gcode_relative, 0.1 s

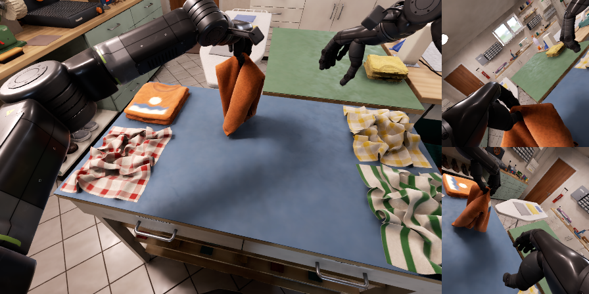R 638 -201 1123, 7 5 -100, 87 49 9, 59, tips 15 10 124, 21 84 125, 3 84 125, -13 85 122, -28 87 109. L 692 39 1121, 37 -12 -92, -85 35 -39, 0, tips 14 -42 123, 21 -56 125, 4 -57 126, -13 -52 122, -28 -54 109. Base. Head 9 46. Camera 89 11 1397, 67 11 -74, 15 -99 -1

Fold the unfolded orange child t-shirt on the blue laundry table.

T1 G91 G1 X0.0 Y0.0 Z0.0 A0.0 B0.0 C0.0 S59.1
T2 G91 G1 X7.8 Y-0.3 Z-0.2 A-0.4 B-1.1 C2.2 S0.5
